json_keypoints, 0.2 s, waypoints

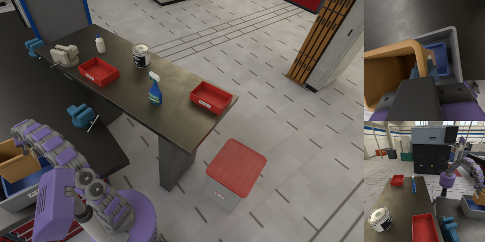R 717 -167 354, 44 -4 -90, -56 -79 -24, 20. Base. Camera -330 268 1528, 16 -62 -76, -94 -32 6
{"arm": {"points": [663.9, -162.3, 461.0, 728.3, -151.3, 358.4, 706.0, -182.8, 348.8]}, "base": [0.0, 0.0, 0.000]}

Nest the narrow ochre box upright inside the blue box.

{"arm": {"points": [665.0, -164.8, 424.3, 724.0, -159.6, 319.5, 712.8, -175.7, 314.3]}, "base": [-0.1, 0.0, 0.000]}
